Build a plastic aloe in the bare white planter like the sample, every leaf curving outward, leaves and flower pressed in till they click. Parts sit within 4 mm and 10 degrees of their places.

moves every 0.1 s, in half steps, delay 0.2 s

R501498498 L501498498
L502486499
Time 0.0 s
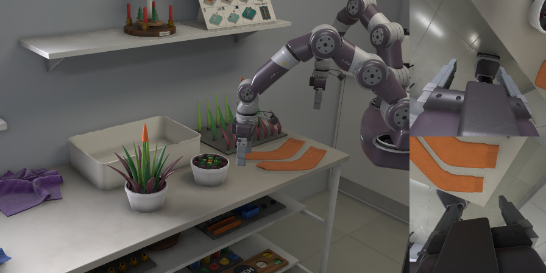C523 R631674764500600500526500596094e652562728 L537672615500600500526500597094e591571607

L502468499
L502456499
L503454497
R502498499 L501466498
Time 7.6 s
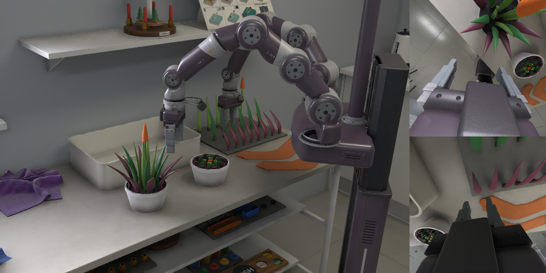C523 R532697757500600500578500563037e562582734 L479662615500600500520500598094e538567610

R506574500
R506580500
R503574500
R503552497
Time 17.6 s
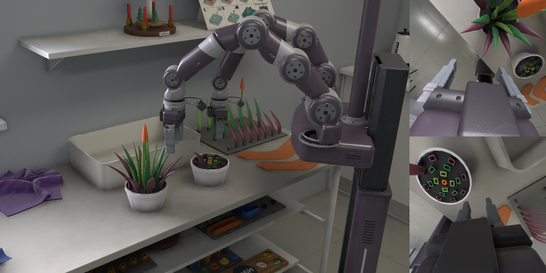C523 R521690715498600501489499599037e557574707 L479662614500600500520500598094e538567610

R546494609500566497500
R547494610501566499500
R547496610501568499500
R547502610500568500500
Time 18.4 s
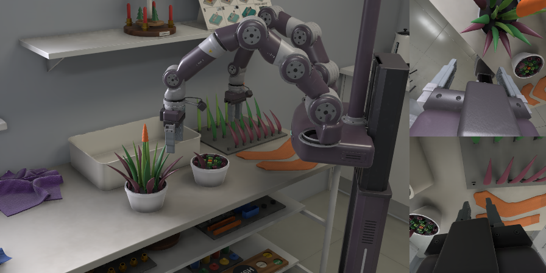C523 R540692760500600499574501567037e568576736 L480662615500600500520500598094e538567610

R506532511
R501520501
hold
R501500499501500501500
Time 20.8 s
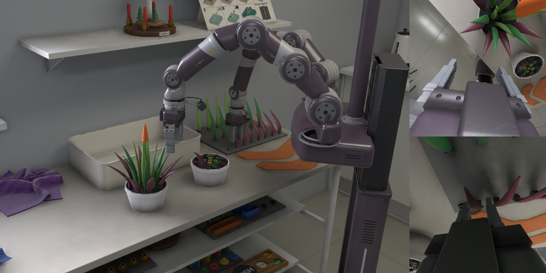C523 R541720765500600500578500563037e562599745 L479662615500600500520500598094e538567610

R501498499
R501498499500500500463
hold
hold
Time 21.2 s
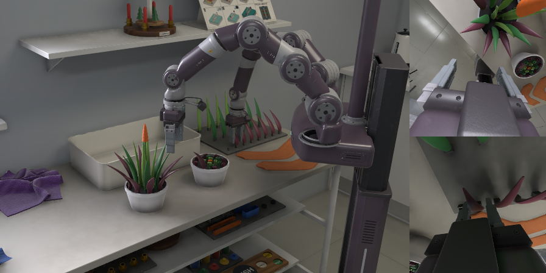C523 R541720765500600500578500563028e562600745 L479662615500600500520500598094e538567610

hold
hold
R501492499501500501500
R501482499503500503500
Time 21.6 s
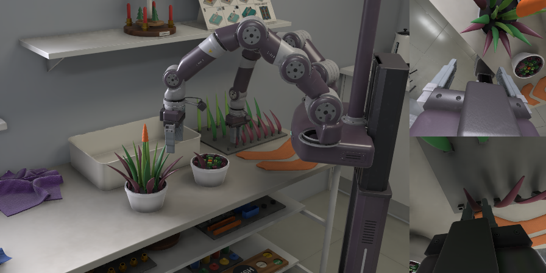C523 R541720765500600500578500563021e562600745 L479662615500600500520500598094e538567610

R501464499
R503452500
R504460498
R501478499
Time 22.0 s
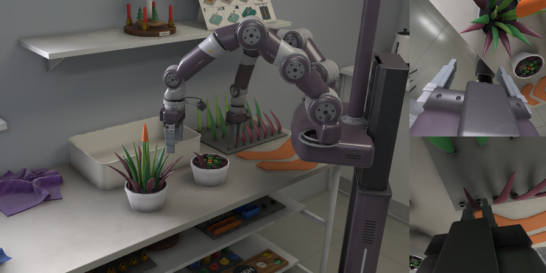C523 R541714765499600501578500563021e564594743 L479662615500600500520500598094e538567610

R500490500
R501496499
hold
hold
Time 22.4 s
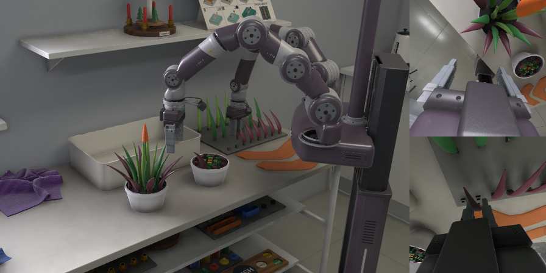C523 R541711765499600501578500563021e564592743 L479662615500600500520500598094e538567610

R501482496501498501500
R497466489501494501500
R489456462500476500500
R481452436499454499500
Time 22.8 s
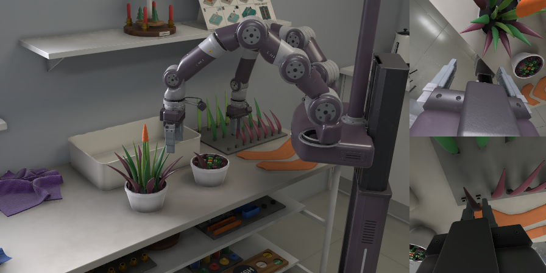C523 R541707764498600502577500564021e565588741 L479662615500600500520500598094e538567610

R475456416499436499500
R470466406500424500500
R470474403499418501500
R471476402497418500500
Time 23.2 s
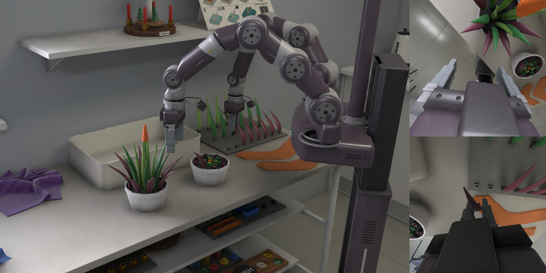C523 R535699747498600502541499591021e563580729 L479662615500600500520500598094e538567610

R474478402499420499500
R477480402499420499500
R476480400497418500500
R477480402497418500500
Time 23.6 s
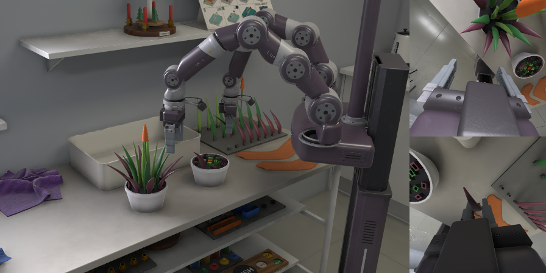C523 R529694726499600500481499598021e560575715 L479662615500600500520500598094e538567610

R478480400497418500500
R478478400497416500500
R478478403499416499500
R480480404499418499500
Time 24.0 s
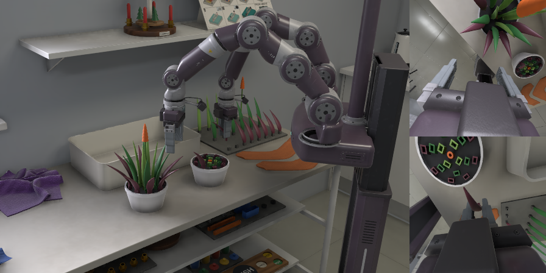C523 R525690708499600499433500574021e559573705 L479662614500600500520500598094e538567610

R481482406497418500500
R481482406497418500500
R480488404499420499500
R481498409499426499500
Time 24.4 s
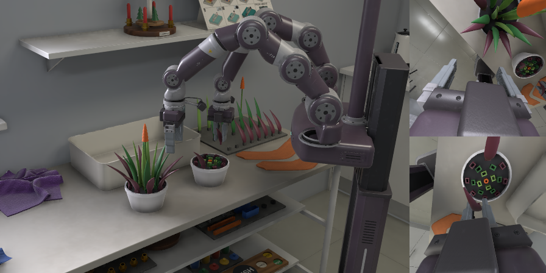C523 R519686684501600499401501513021e558572689 L479662614500600500520500598094e538567610

R486516430497448500500
R491534454499472501500
R495538479499488501500
R500532494
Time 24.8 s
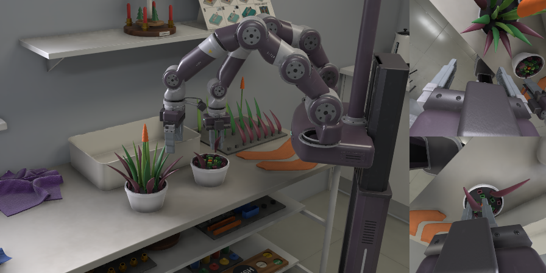C523 R516689669502600499403502474021e555577680 L479662614500600500520500598094e538567610

R501520501
hold
hold
hold
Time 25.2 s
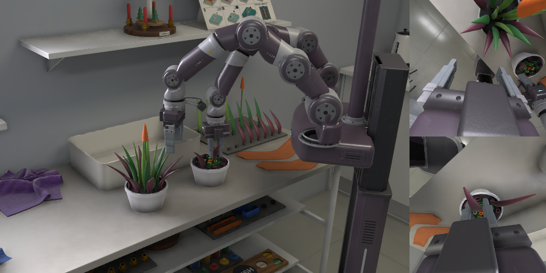C523 R515694668502600499404502472025e553581679 L479662614500600500520500598094e538567610

hold
hold
hold
hold
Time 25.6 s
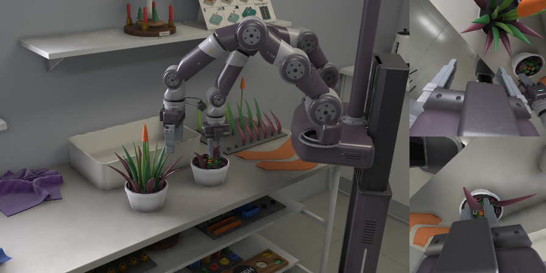C523 R515694668502600499404501472027e553581679 L479662614500600500520500598094e538567610

R503500503
hold
hold
hold
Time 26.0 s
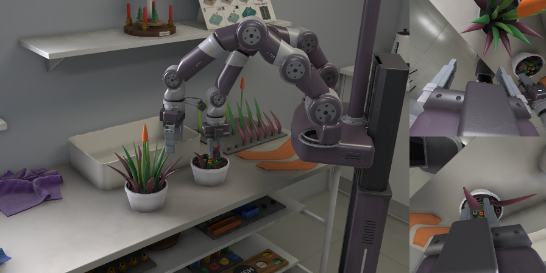C523 R515694668502600499404502472028e553581679 L479662614500600500520500598094e538567610

R503512500
R506528500
R504532501500498503500
R501528501
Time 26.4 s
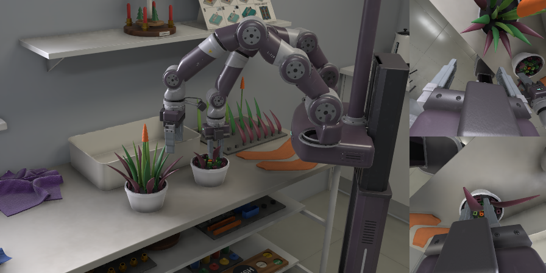C523 R516696668502600499404502472028e553581679 L479662614500600500520500598094e538567610

R503522500
R503514500
hold
hold
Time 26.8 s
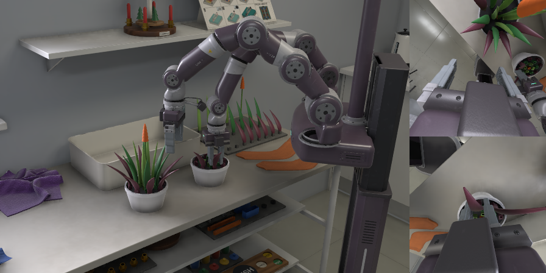C523 R516703668501600499404501472028e551587678 L479662614500600500520500598094e538567610

hold
R501506501
R501512501
R501514501
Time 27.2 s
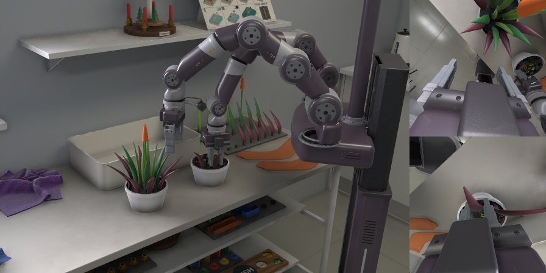C523 R516703668501600499404501472028e550587678 L479662614500600500520500598094e538567610

R503518500
R503518500
hold
hold
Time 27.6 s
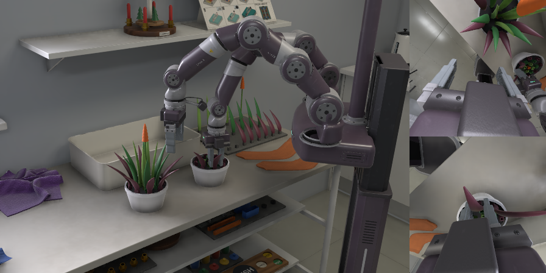C523 R516704668501600498404500472028e550588678 L480662614500600500520500598094e537567610

hold
R501508501
R501500501501500499510
R503498500501500499509
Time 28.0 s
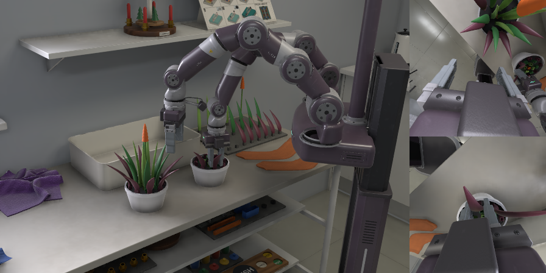C523 R516704668501600498404500472028e550588678 L480662614500600500520500598094e537567610

hold
hold
R503496503
R501484501500502503500
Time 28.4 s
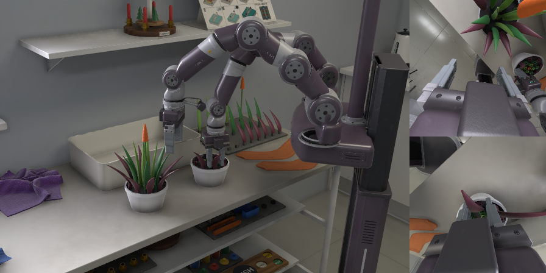C523 R516704668502600499404501472037e550588678 L479662614500600500520500598094e538567610

R502468504499506501500
R506452517500516500500
R514442535500530500500
R523450560500548500500
